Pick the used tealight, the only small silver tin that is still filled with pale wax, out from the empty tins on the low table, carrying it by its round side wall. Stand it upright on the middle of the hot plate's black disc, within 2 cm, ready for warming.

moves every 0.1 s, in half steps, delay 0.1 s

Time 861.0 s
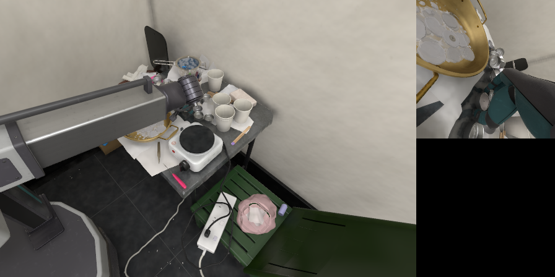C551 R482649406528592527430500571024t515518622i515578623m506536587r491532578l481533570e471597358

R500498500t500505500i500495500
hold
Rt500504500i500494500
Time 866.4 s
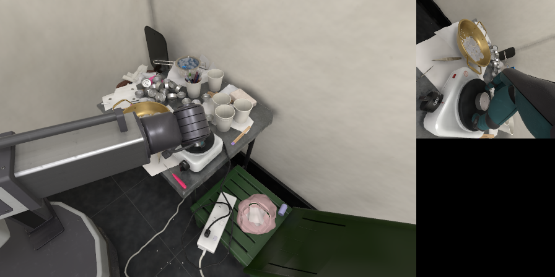C551 R494632359534592520448500585036t515509622i515585623m507535582r492529575l482532566e472582315

R498474498l500500502
R494452494m500501502r500501502
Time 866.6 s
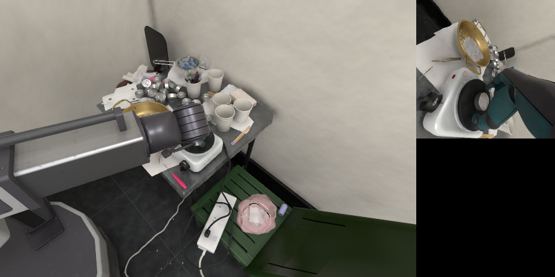C551 R493631359534592520448500585036t515509622i515585623m507536584r492530576l482533567e472581315

R490434490m500500502l500500502
R479418485l500500503
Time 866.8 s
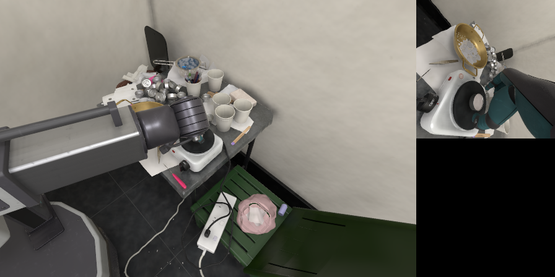C551 R493625358534592520448500585036t515509622i515585623m507536585r492530577l482532568e471578315

R469410479m500500502
R461410475
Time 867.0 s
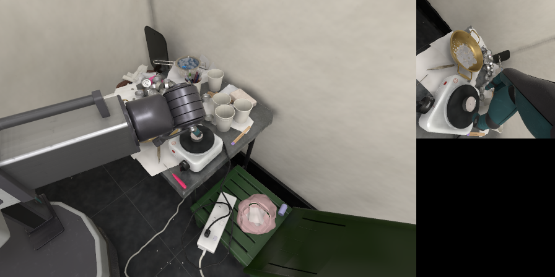C551 R490616357534592520448501585036t515510622i515585623m507536586r492531578l482532570e469571314

R457416474
R465438477
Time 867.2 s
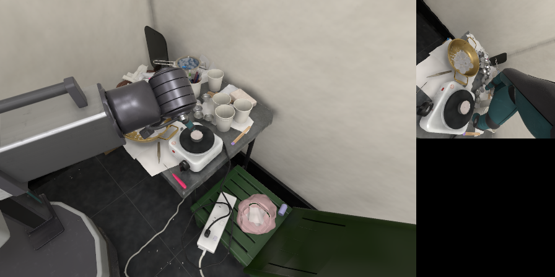C551 R485605353534592520448501585036t515510622i515585623m507536587r492531578l482532570e463559310

R477460483
R490482492
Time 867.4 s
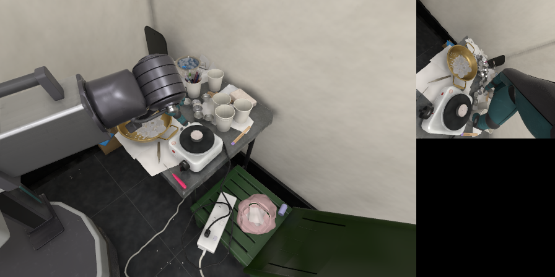C551 R482601352534592520448501585036t515510622i515585623m507536587r492531578l482532570e460556308

hold
R500500498
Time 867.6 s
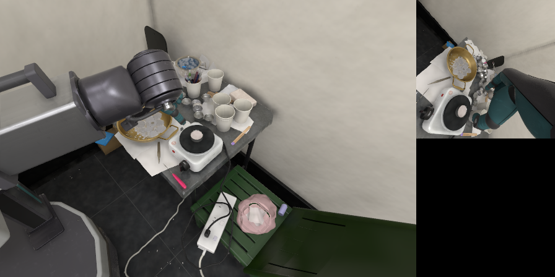C551 R482600352534592520448501585036t515510622i515585623m507536587r492531578l482532570e460555308

hold
hold
